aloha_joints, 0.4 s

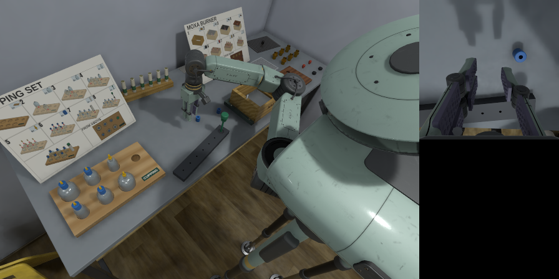R joints 65 97 -76 114 -77 99 -132, 659 -54 911, 0 1 -100, 5 -100 -1, 33. Torso joints 618. Base. Camera 164 408 1610, 39 -48 -79, -68 -73 11
[1.134, 1.702, -1.334, 1.986, -1.352, 1.726, -2.307, 0.27, 0.618, 0.000, 0.000, 0.000]

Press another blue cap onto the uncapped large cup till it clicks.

[1.216, 1.646, -1.397, 1.945, -1.440, 1.702, -2.447, 0.27, 0.618, 0.000, 0.000, 0.000]
